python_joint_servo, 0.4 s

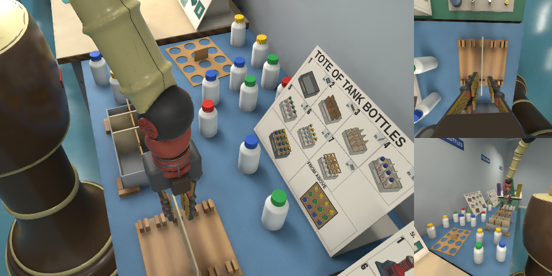R joints 54 37 32 81 1 30 32, 388 -491 147, 0 0 -100, -100 -5 0, 23. Torso joints 375. Base. Camera 322 -855 777, 22 63 -75, 94 -34 0
arm.servo_j([0.945, 0.653, 0.554, 1.410, 0.012, 0.522, 0.561])
arm.gripper.move(0.023)
torso.move(0.375)
base.move(0.000, 0.000, 0.000)

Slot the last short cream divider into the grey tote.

arm.servo_j([0.957, 0.680, 0.538, 1.374, -0.006, 0.542, 0.631])
